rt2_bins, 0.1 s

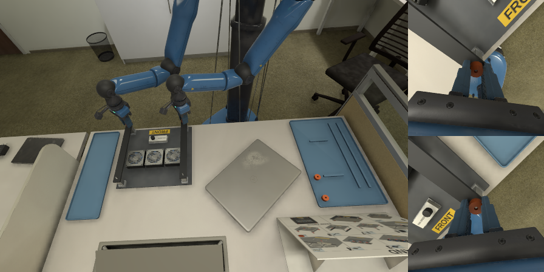R 515 -441 843, 0 0 -100, -29 -96 0, 22. L 415 -179 845, 0 0 -100, -63 -78 0, 22. Base. Camera 953 156 1598, -52 -23 -83, -32 94 -6

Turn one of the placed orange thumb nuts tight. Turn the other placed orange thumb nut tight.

0 128 128 128 128 128 128 168 128 128 128 128 128 128 168 128 128 128
